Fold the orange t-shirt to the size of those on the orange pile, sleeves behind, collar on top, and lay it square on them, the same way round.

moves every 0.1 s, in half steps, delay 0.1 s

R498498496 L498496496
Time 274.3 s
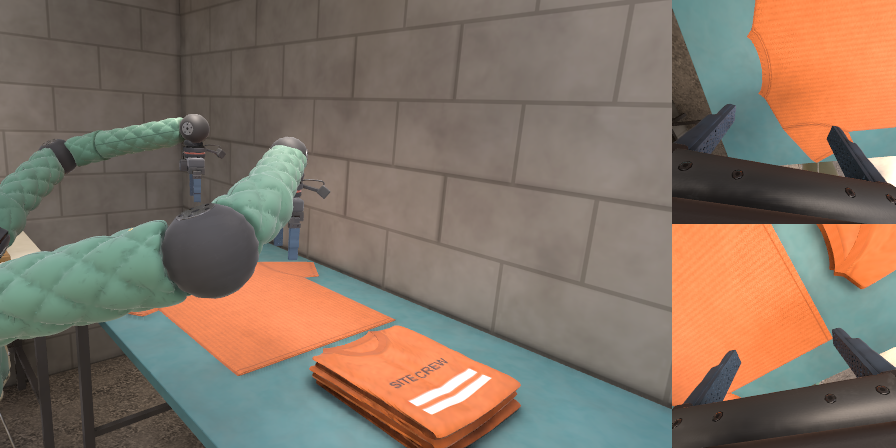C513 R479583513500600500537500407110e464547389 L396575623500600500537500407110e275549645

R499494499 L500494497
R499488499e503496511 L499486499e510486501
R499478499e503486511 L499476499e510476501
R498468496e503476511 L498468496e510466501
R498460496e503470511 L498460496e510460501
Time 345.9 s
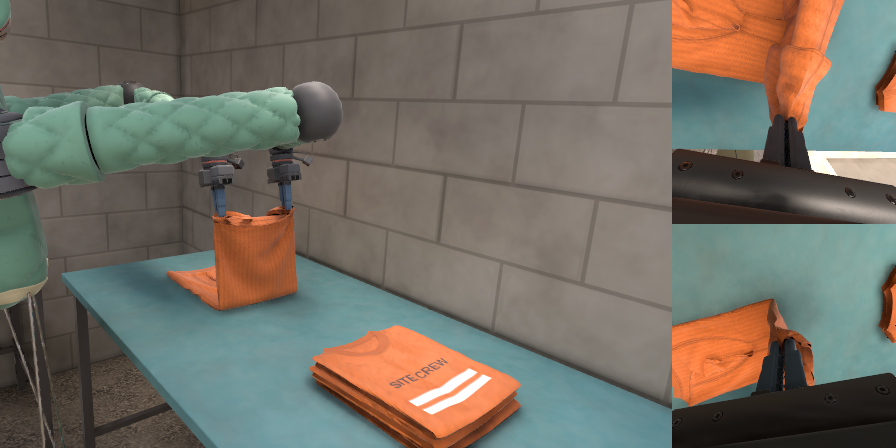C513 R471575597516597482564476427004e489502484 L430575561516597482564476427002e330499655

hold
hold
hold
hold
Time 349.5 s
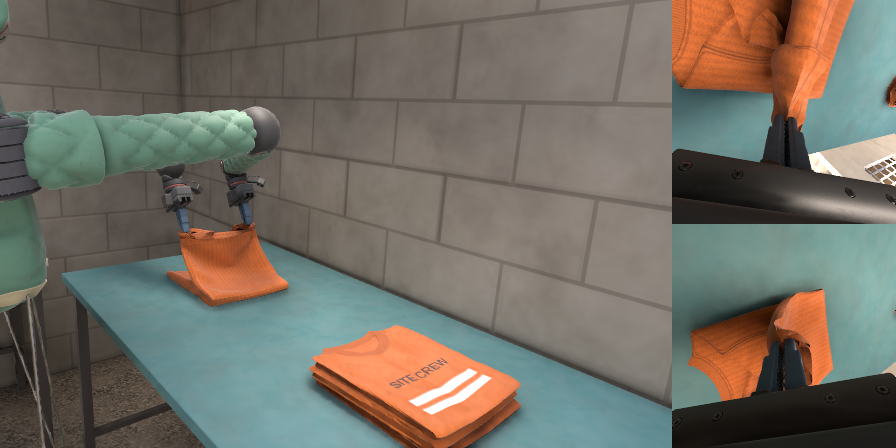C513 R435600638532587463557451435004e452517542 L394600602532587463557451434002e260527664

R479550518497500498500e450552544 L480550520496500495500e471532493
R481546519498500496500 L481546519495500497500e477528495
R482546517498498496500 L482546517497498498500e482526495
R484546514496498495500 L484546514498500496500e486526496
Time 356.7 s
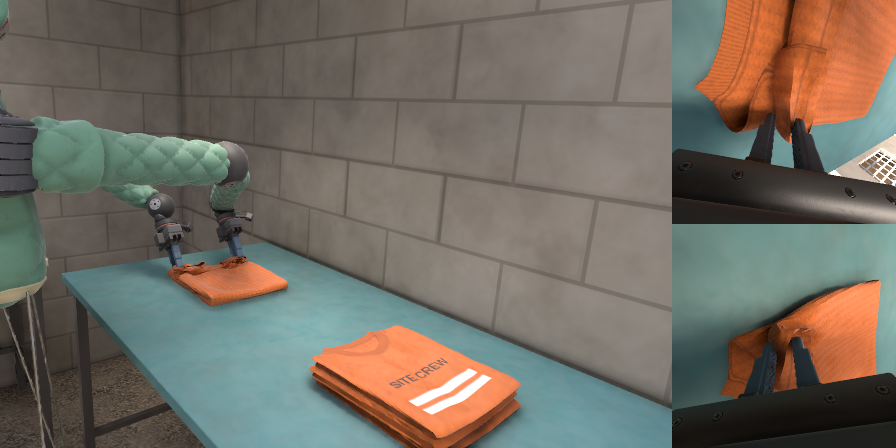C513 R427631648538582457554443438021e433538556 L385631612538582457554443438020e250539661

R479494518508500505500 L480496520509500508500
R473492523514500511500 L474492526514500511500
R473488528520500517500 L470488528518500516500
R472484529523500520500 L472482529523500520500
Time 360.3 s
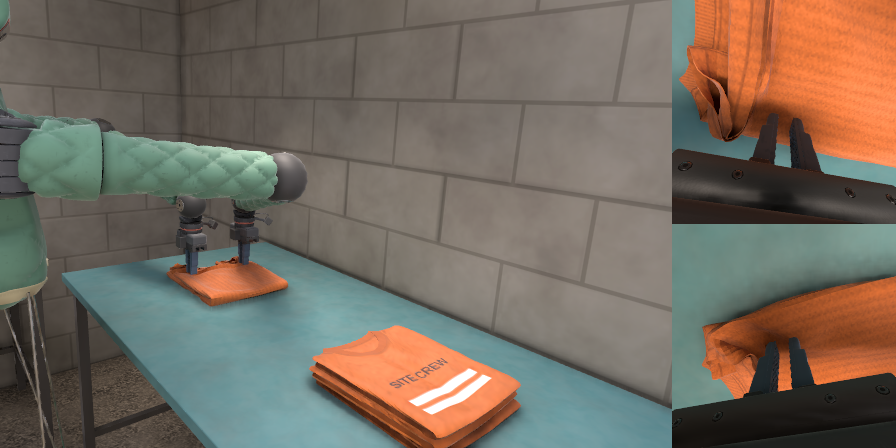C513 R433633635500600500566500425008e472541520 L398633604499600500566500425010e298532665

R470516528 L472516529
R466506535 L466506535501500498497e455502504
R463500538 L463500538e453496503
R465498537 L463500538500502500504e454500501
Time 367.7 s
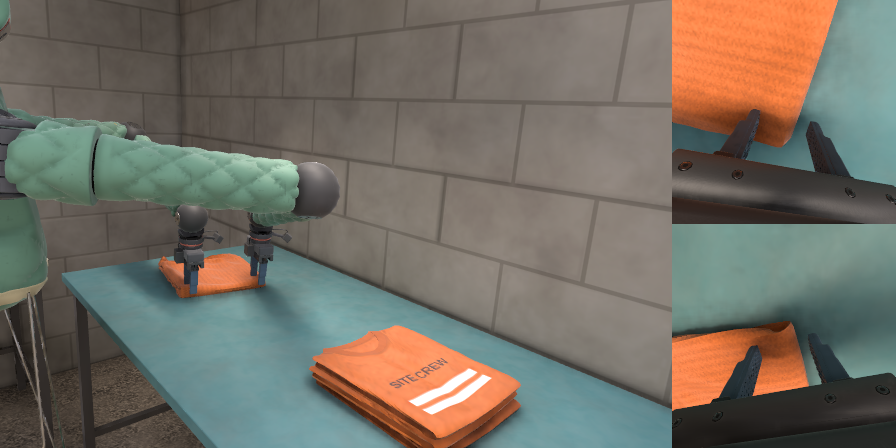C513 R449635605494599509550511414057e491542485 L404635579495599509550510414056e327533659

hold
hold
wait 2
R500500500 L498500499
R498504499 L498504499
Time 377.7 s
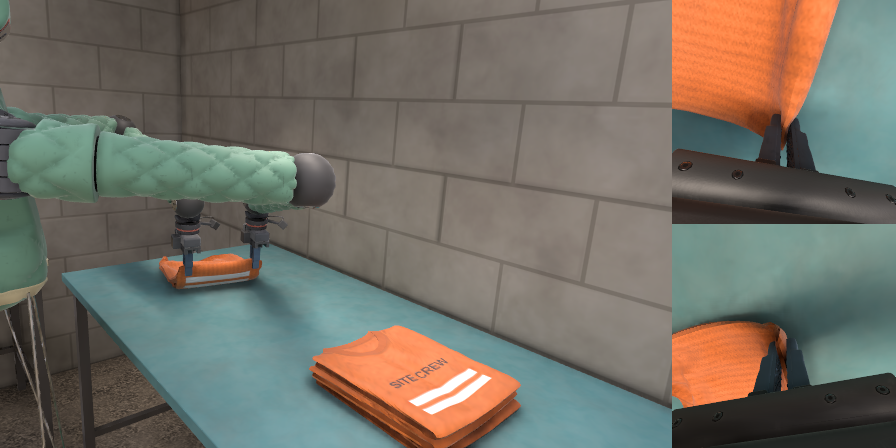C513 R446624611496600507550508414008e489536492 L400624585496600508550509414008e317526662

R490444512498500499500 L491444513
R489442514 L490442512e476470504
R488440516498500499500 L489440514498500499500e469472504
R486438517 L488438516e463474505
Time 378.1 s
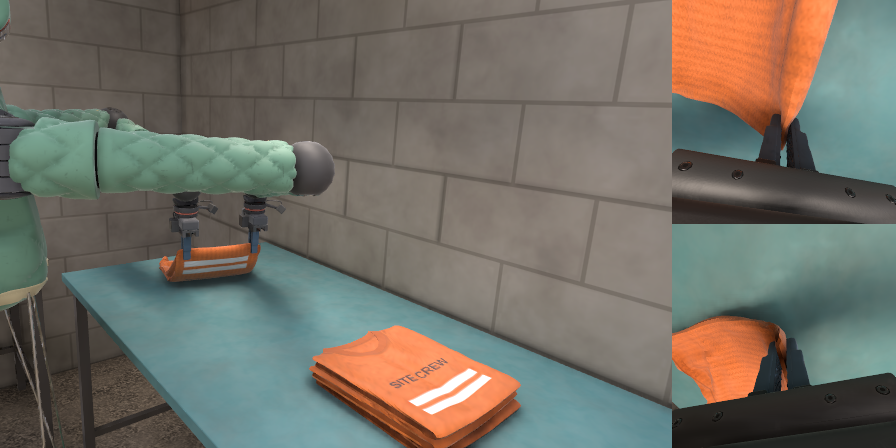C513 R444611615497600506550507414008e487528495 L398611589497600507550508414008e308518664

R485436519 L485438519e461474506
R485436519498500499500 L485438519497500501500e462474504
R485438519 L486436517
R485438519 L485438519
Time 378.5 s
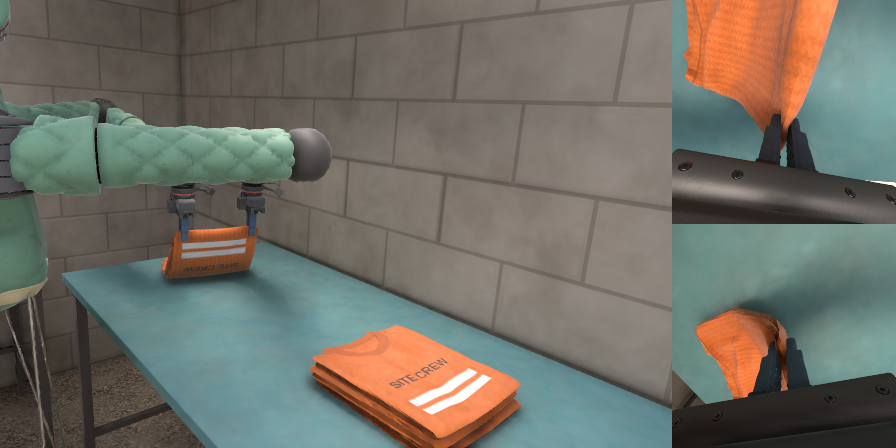C513 R441599619497600505550506414008e486523499 L396599593497600506550506414008e301513664

R487438520498500499500 L485438519500500500500
R486436522e478472538 L486436522498500499500
R483438522 L484438521
R483438522499502497500 L483440522498500499500
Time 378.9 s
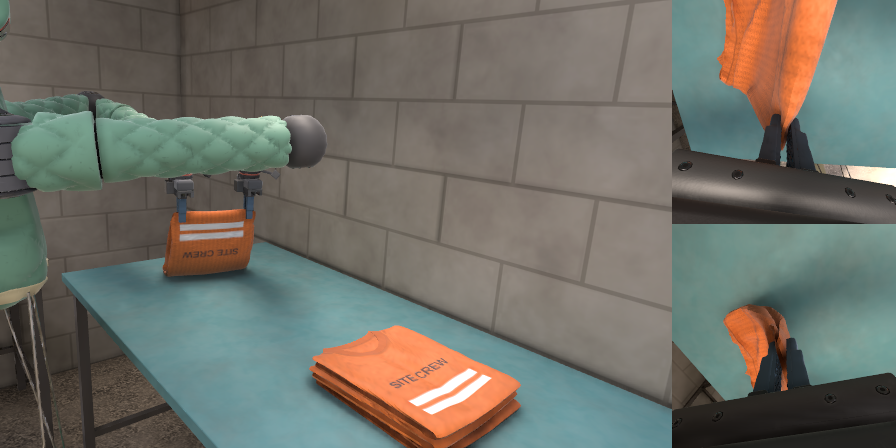C513 R437585625498600504550504414008e482514505 L392585598498600504550505413008e289507664

R482442524 L485442519498500499500e463480498
R482440524498500499500 L484442521
R483444522 L484442521498500499500
R484444521498500499500 L485444519
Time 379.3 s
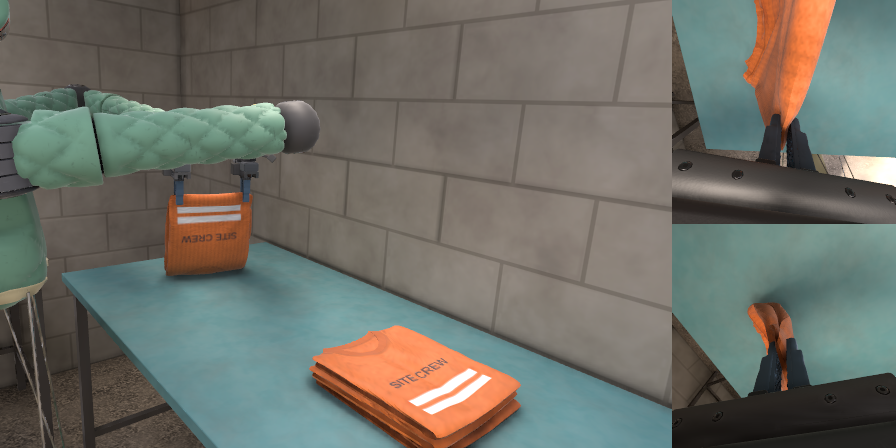C513 R433573630499600502550503413008e477508511 L389573604499600503550504413008e280502664

R486446517 L485446519
R488446516499500497500 L486446517497500501500
R490446512 L489446517
R491446511498502499500 L489446517e479486496
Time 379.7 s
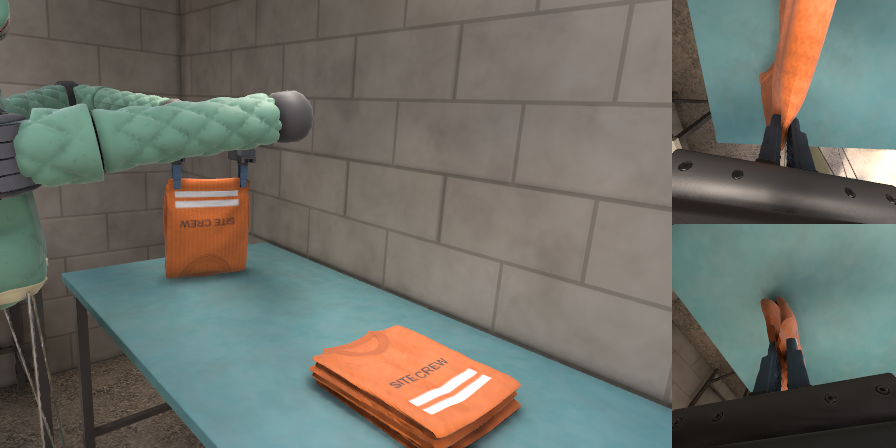C513 R431562635500600501550501413008e474503515 L386562608499600501550501413008e273500663

R493450507498504499500 L490450512500502500500
R494450506498504499500 L491450511498504499500
R497448505498506499500 L490450512498506499500
R495454504498506499500e480482520 L491454511498506499500
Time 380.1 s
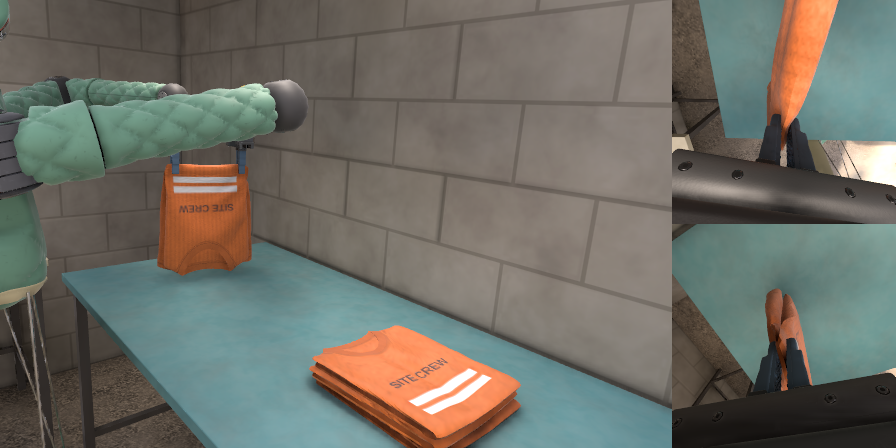C513 R429553637500600500548500412008e471499517 L384553612500600501548501412008e269498662

R494470501 L494470506
R499486497
L500496496
hold
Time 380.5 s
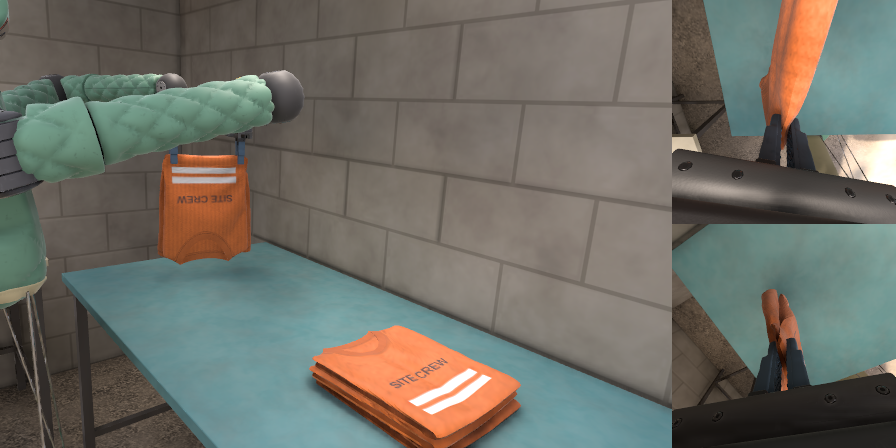C513 R429547638501600499546499411008e470495518 L382547614500600500546500411008e267497661

hold
hold
hold
R498494496 L499496494
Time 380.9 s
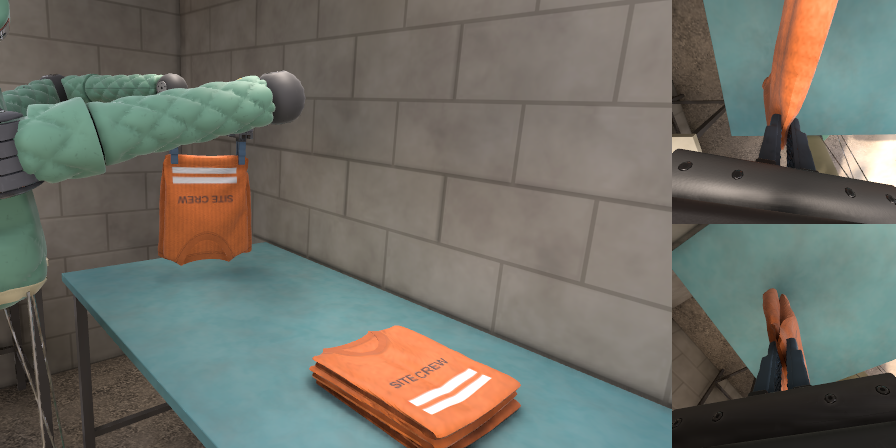C513 R429547638501600499546499411008e470495518 L383547614500600500546500411008e266497661

hold
hold
R500498496
hold
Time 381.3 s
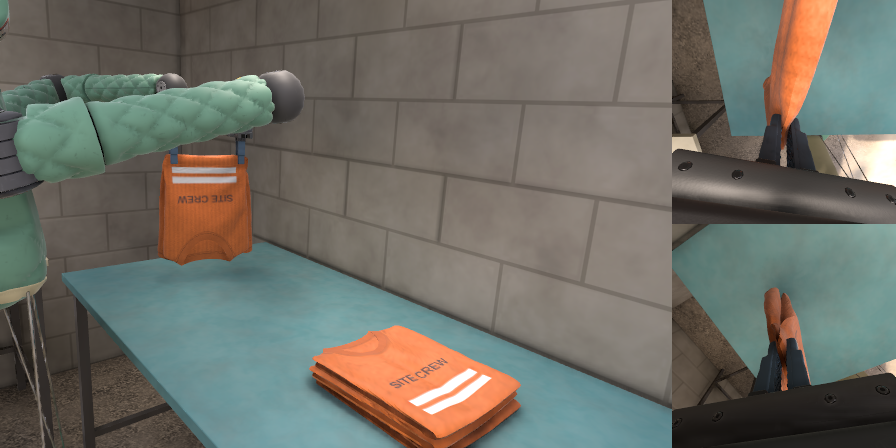C513 R429547638501600499546499411008e470495517 L383547613500600500546500411008e267496661

hold
hold
hold
hold
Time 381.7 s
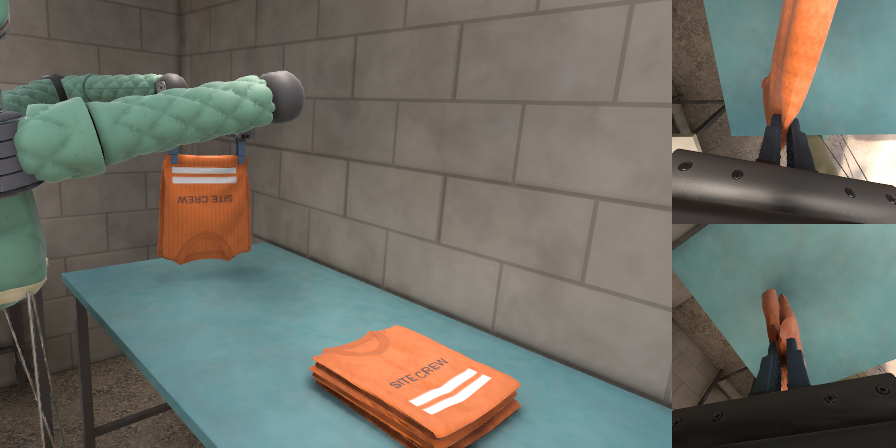C513 R429547638501600499546499411008e470495517 L383547613500600500546500411008e267496661

hold
hold
hold
hold
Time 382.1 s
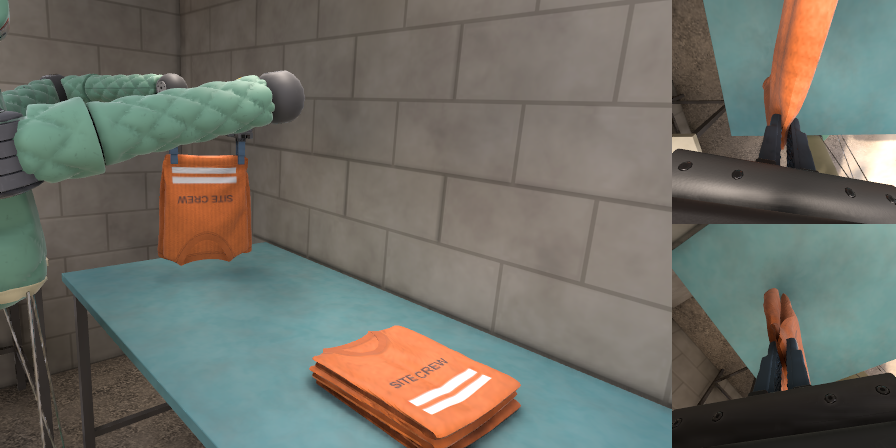C513 R429547638501600499546499411008e470495517 L383547613500600500546500411008e267496661

hold
hold
hold
R504494486502514501500 L495494508500514500500
R509492475502526501500 L491492521500526500500
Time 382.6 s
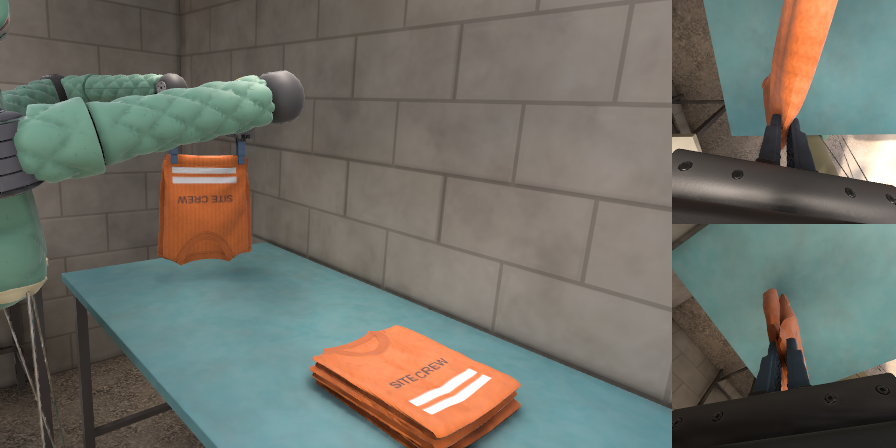C513 R429547638501600499545499411008e470495517 L382547614500600500545500411008e266497661

R512492470502532501500 L490492527500532500500
R509494470500532500500 L490494527500532500500
R506496473499532502500 L492496528502532501500e487512501
R503496473500532500504 L492496531502532501500e490510501
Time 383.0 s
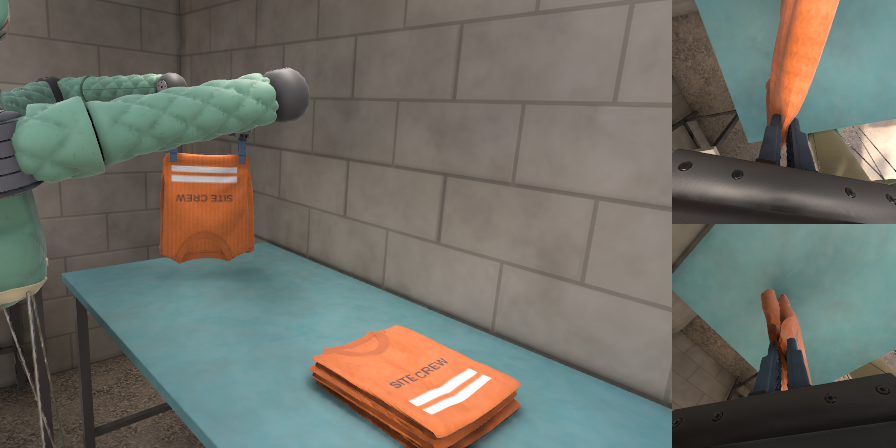C513 R431546632500600500523500403008e473493511 L380546620500600500523500403008e262499661

R501498472500532500500 L493496529500532500500e490512501
R501496469500534500500 L495496530501532498500e490514501
R496496469500534500500 L498496529501534498500
R496494469500534500500 L498496529502534501500
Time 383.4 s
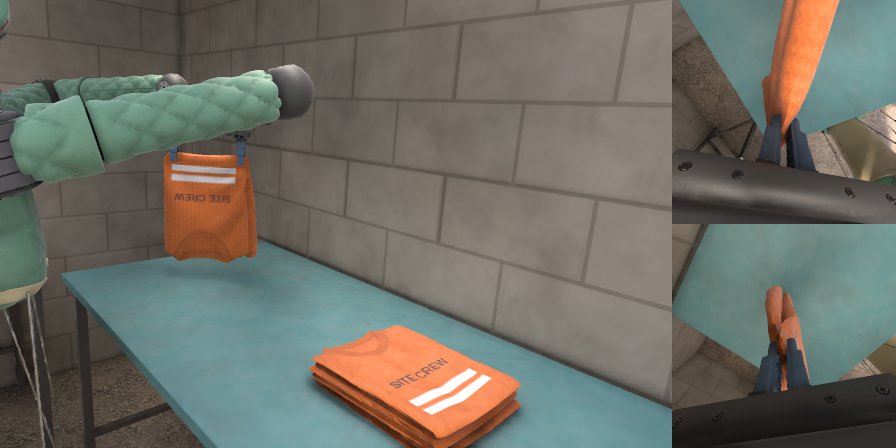C513 R431547627500600500500500400008e476491507 L379546627501600500500500400008e258501661

R493496470500532500500 L499496531502534501500
R492498471500534500500e502494494 L501496532500534500500
R490498472500534500500 L504498531500534500500
R488496471500534500500 L505496529502534501500
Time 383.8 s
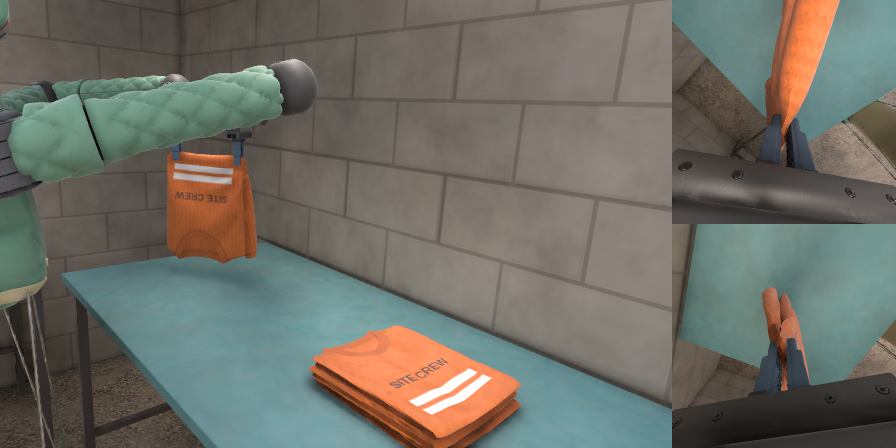C513 R430547621500600500475500403008e477489503 L379546634500600500475500403008e257504661

R485496471500534500500 L508496529502534501500
R483496470500536500500 L510496528500536500500e512502503
R482496472501536503500 L512496529500536500500
R478496474502536501500 L513494528501536498500
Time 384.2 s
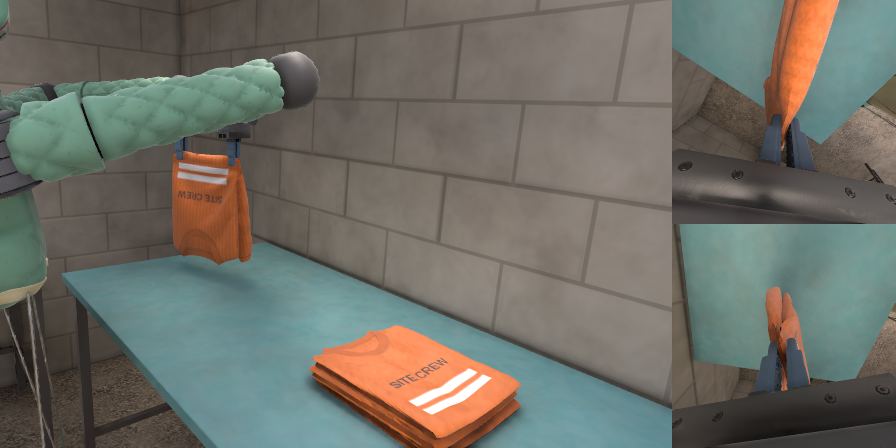C513 R427547616501600500454500411008e478487500 L381546640500600500454500411008e257504661

R478496474500536500500 L516496527503536499500
R476496475500536500500 L517496525502536501500
R475496477500536500500e494492506 L520496525500536500497
R472498477500538500500e490486508 L523496524500536500500
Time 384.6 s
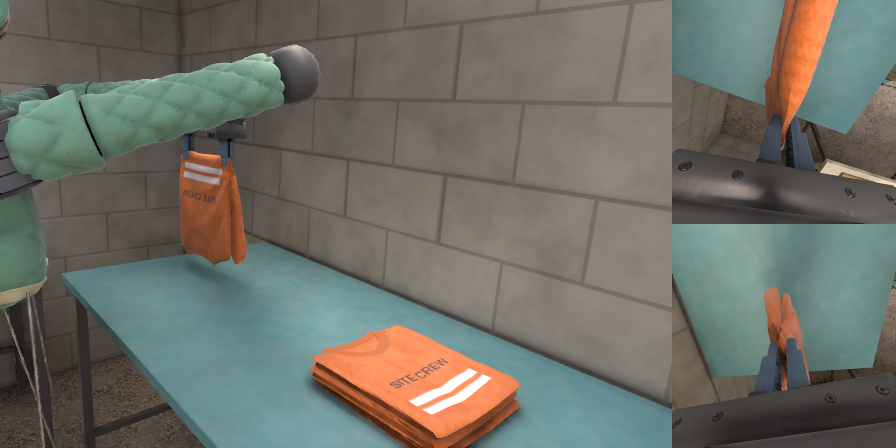C513 R422546611500600500430500428008e478483497 L385546648500600500430500429008e261505662

R470496481500538500500 L522496521500536500500
R469496482500536500500 L523496520503538499500
R469496485499536502500 L524496518503538499500e533500504
R466496486499538502500 L526496515500536500500e533498504
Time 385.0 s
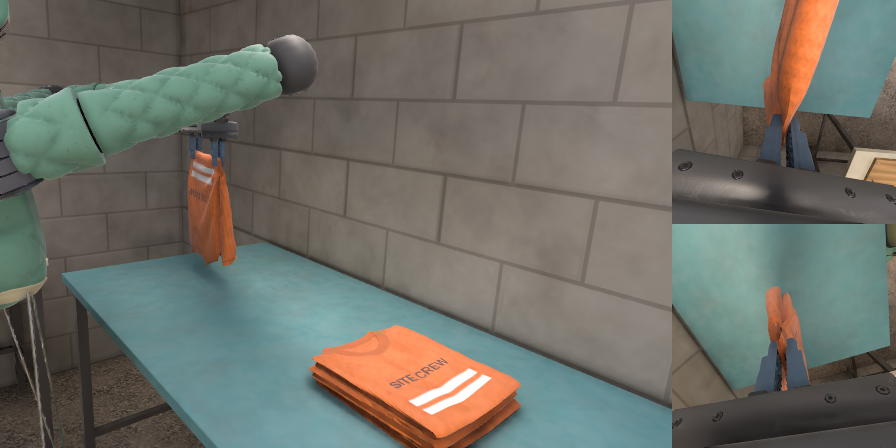C513 R416547608500600500414500449008e476479497 L390546653500600501413500450007e265505663

R465496487500538500500 L527494513500536500500e537500505
R467496488501536498500 L527496513500538500500e537504505
R465496492500536500500 L527496510501538498500
R464496493502536501500 L529496507503536499500
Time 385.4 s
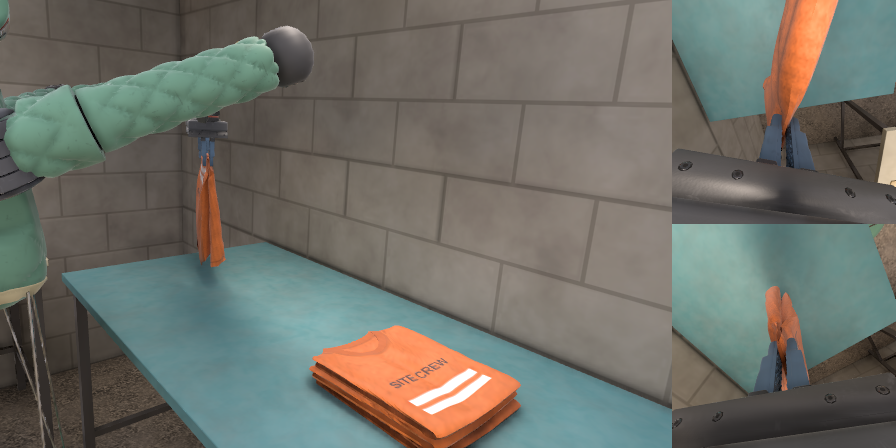C513 R409547606500600500403500475008e473474499 L396546657500600500403500475007e270505664

R464496496502536501500 L530496505502534501500
R466496497500536500500 L529496502500536500500
R464496501500536500500 L528496501500536500500
R465496503500534500500e477488528 L526496500501534498500e537500502
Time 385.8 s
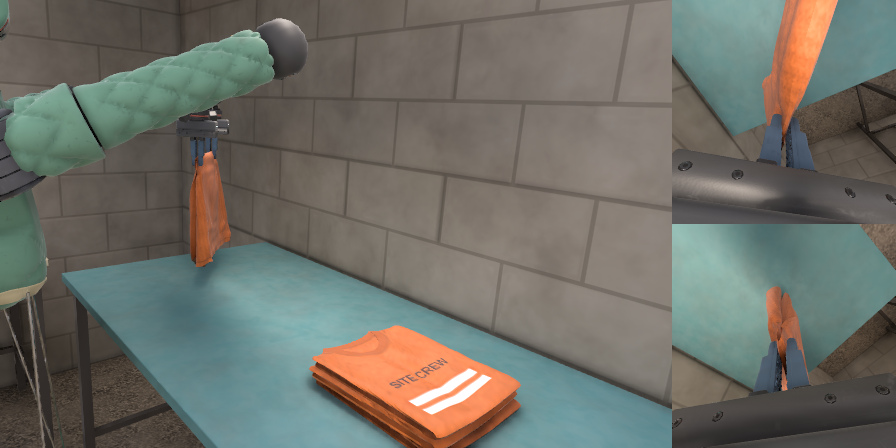C513 R402546606500600500400500498008e470471501 L401546658500600500400500498007e276505664

R466496504500534500500e477488528 L525496497501534498500
R468496506500534500500e477490528 L526494493500534500500
R467498507500534500500e476494530 L527496491502534501500
R470496509500532500500e476494530 L527496491503534499500
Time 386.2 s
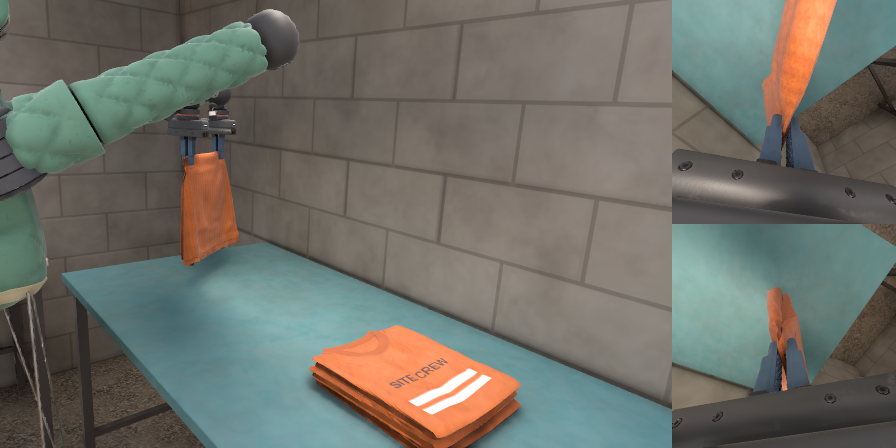C513 R394547608500600500403500526008e464466506 L407546658500600500403500526007e283504664

R469496511500532500500e475494531 L526496488501534498500
R471496512502532501500e475496531 L524496489500532500500
R470498514502534501500 L522496488500532500500
R471496515500532500500 L521496485500532500500
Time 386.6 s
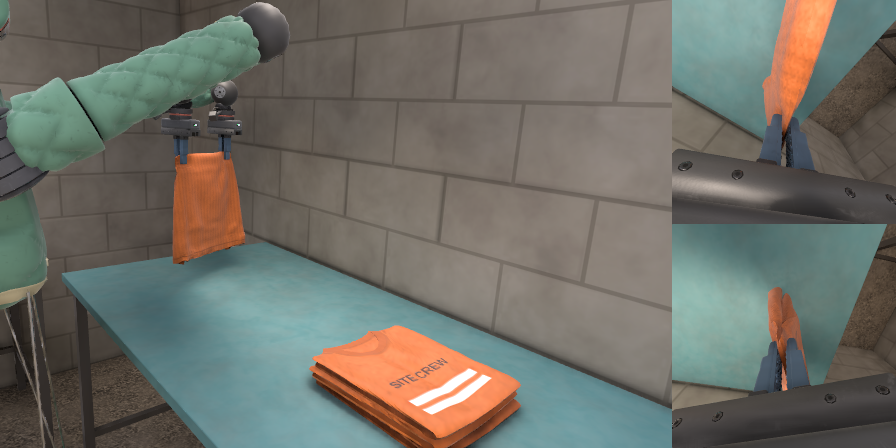C513 R388547611500600500412500548007e458462511 L413546657500600500413500549007e288504664

R473496516500532500500 L520496484500532500500
R474496519500532500500 L521496482500532500500
R475496520500532500500 L520496480500532500500
R478496516500530500500 L517496480500530500500
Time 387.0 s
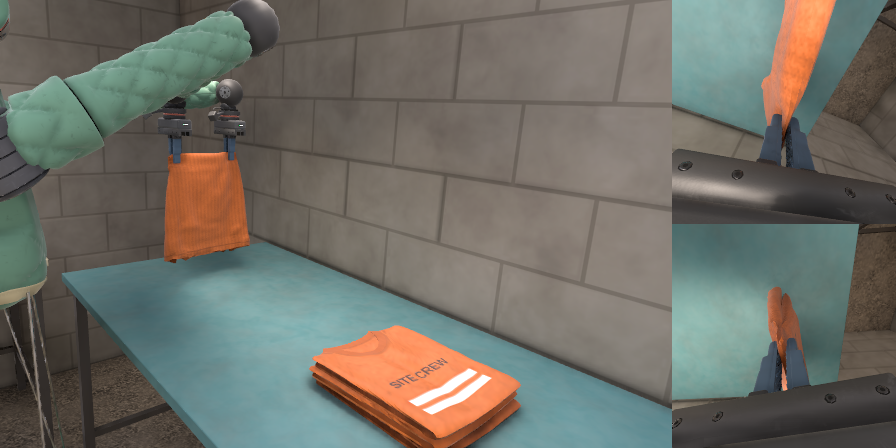C513 R382547616500600500426500567007e452459516 L417546654500600500426500567007e293505664

R486496510502520501500 L509496487501520498500
Le513500499
hold
hold
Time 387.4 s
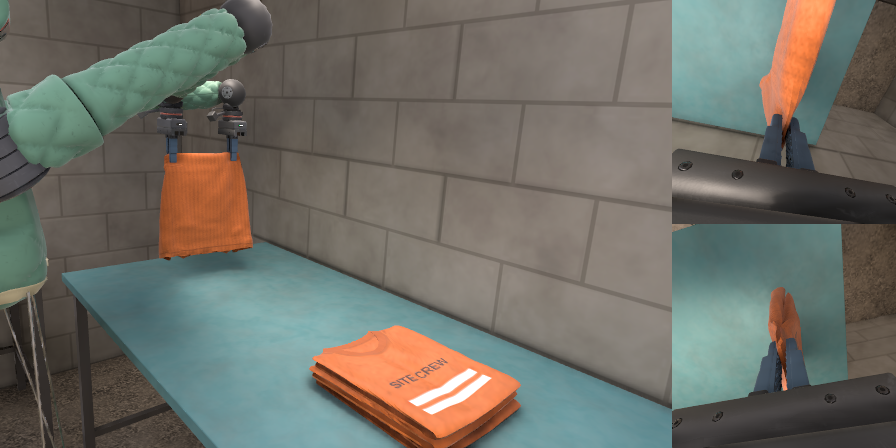C513 R380547618500600500434500575007e450458517 L419546652501600500434500575007e294505664

L500496496
hold
E499500
E485500
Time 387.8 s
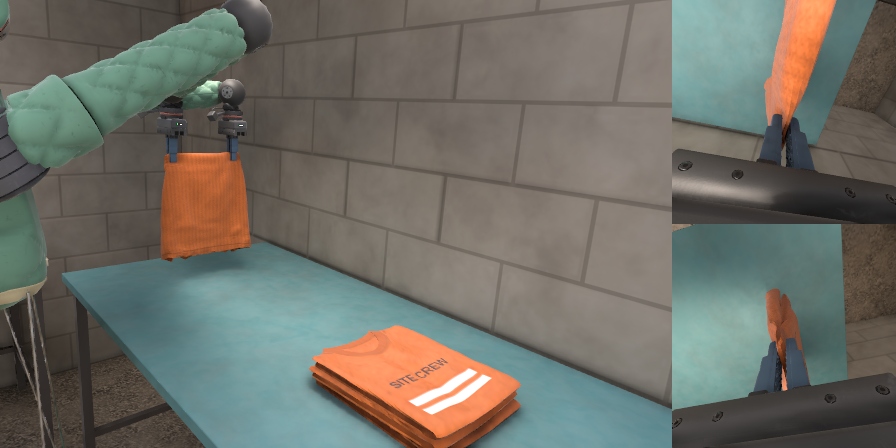C513 R380547618499600500434500575007e450458517 L419546652501600500434500575007e294505664

E459500
E425500
E393500
E371500
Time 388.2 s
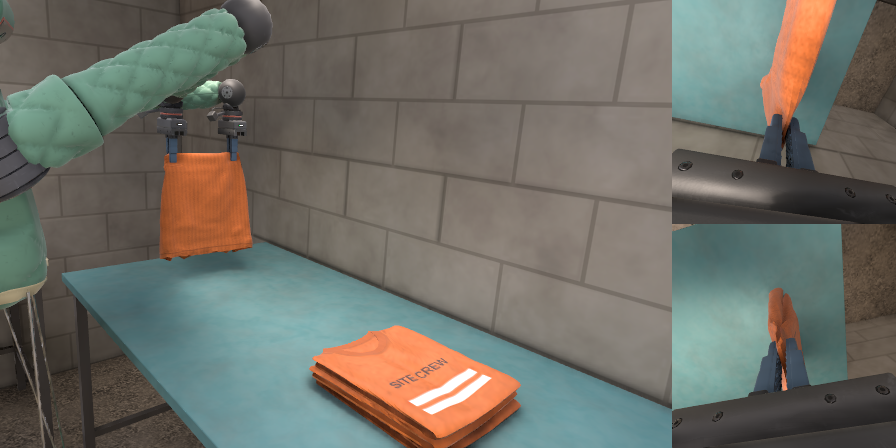C513 R380547618500600500434500575007e450458517 L419546652501600500434500575007e294505664

E361500
R499496496 E365500
L500496498500502502500 E383500
E413500
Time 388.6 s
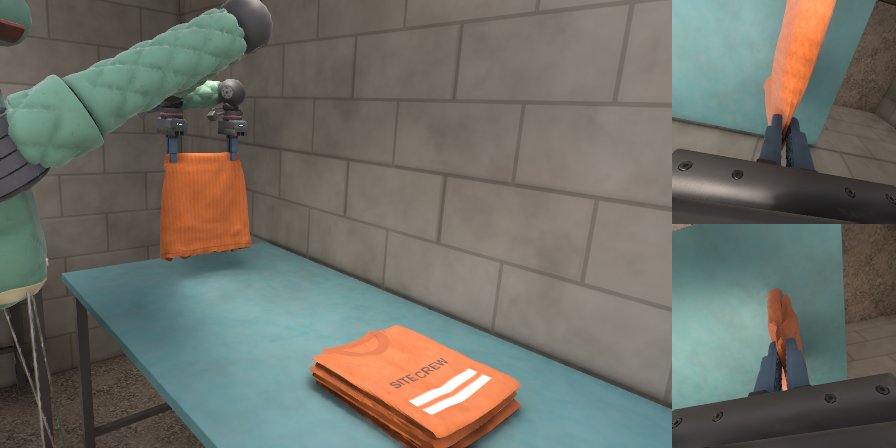C513 R380546618500600500434500575007e450458517 L419546652501600500434500575007e294505664

hold
hold
hold
hold
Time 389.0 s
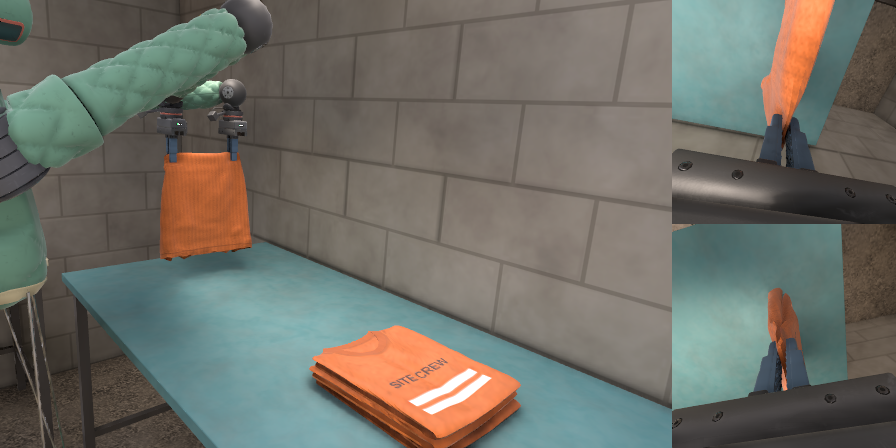C513 R380546618500600500434500575007e450458517 L419546652500600500434500576007e294505664

L500496496
hold
hold
hold
hold
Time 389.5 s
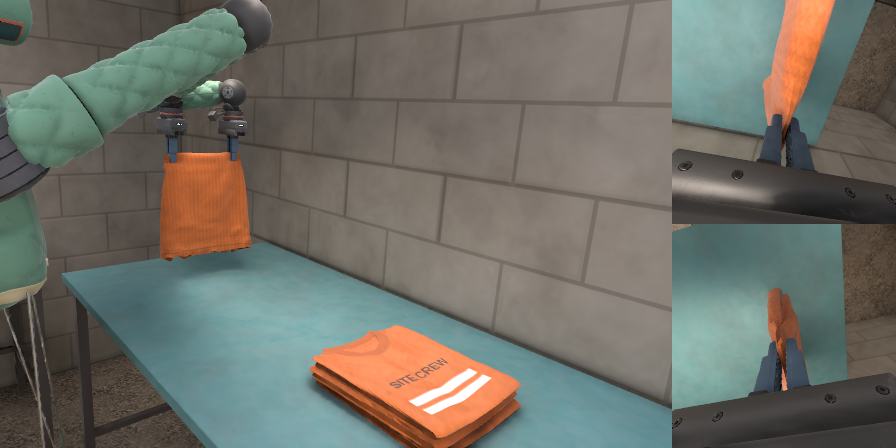C513 R380546618500600500434500575007e450458517 L419546652500600500434500576007e294505664

hold
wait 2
E511500
E535500
E568500
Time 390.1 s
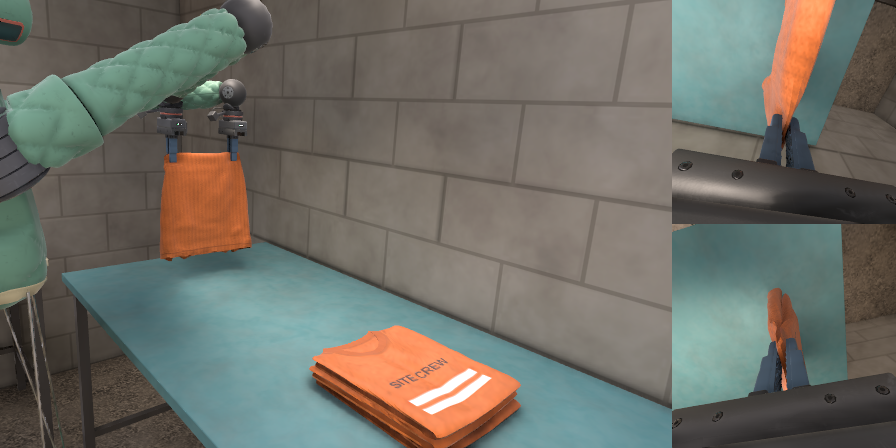C513 R380546618500600500434500575007e450458517 L419546652500600500434500576007e294505664

E601500
E628500
E647500
E654500
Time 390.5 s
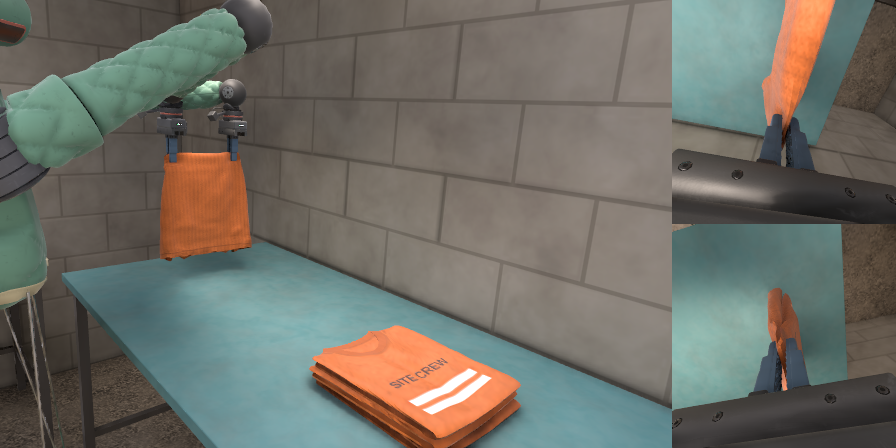C513 R380546618500600500434500575007e450458517 L419546652500600500434500576007e294505664

E648500
E631500
E605500
E572500
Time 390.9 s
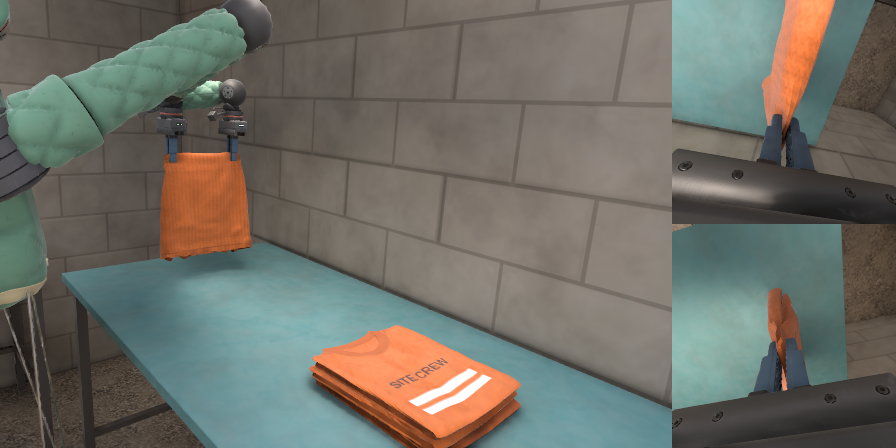C513 R380546618500600500434500575007e450458517 L419546652500600500434500576007e294505664

hold
hold
hold
hold
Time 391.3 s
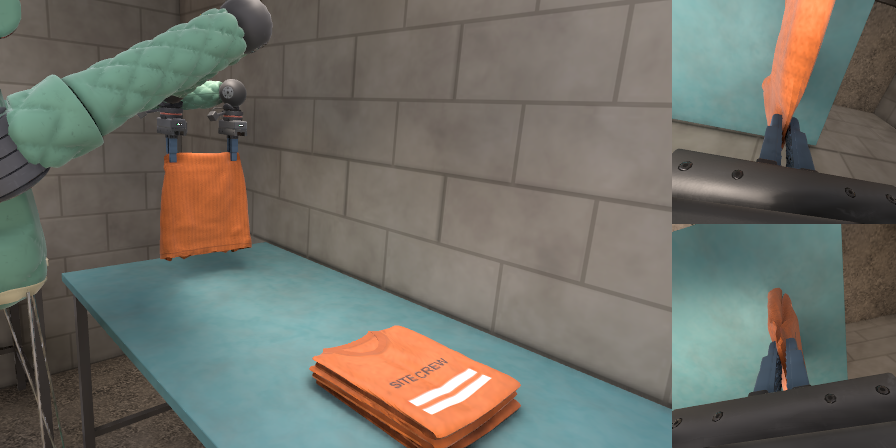C513 R380546618500600500434500575007e450458517 L419546652500600500434500576007e294505664

hold
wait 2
B500498500
B500494500
B500487500
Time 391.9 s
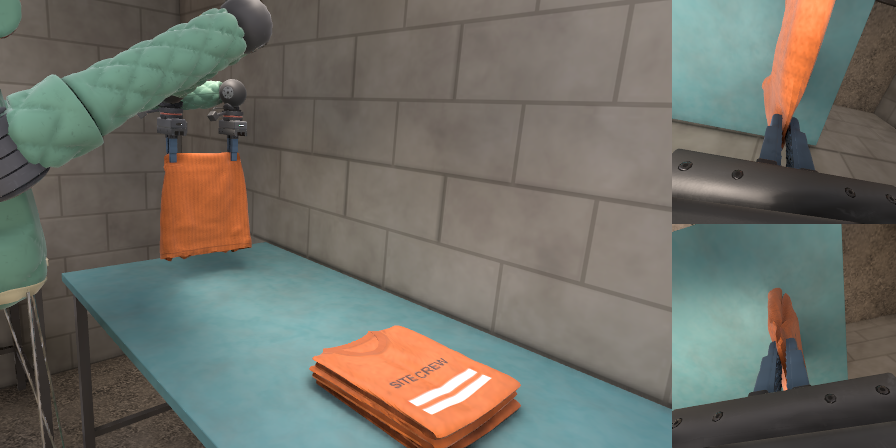C513 R380547617500600500434500575007e451458516 L419546652500600500434500576007e295505663

B500479500
B500472500
B500466500
B500459500
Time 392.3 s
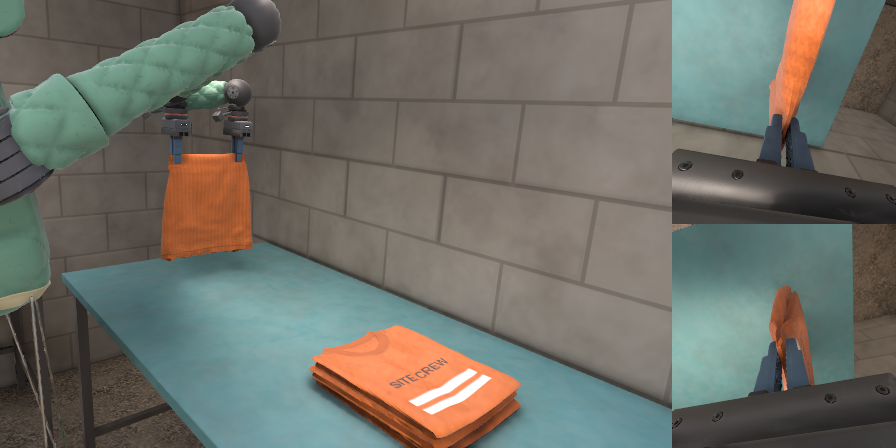C513 R388546609500600500434500575007e459458507 L427546643500600500435500576007e303504655

B500452500
B500448500
B500444500
B500438499
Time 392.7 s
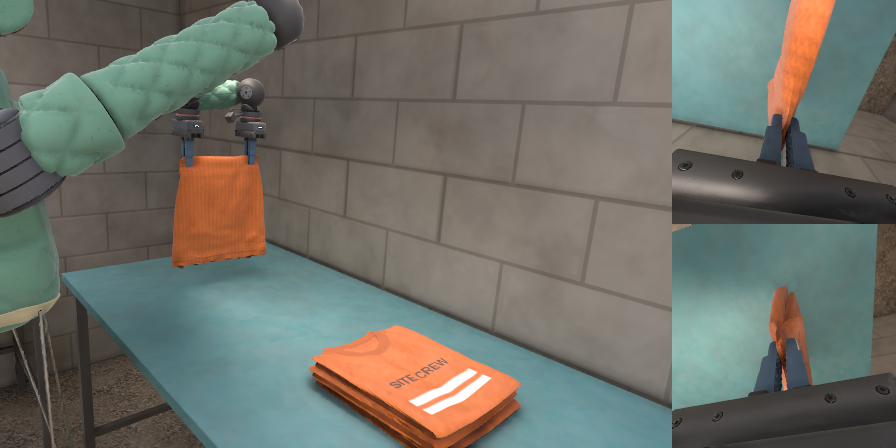C513 R402546593500600500434500575007e473458492 L441546627500600500434500576007e317505638

B500433499
B500431499
B500430500
B500426500
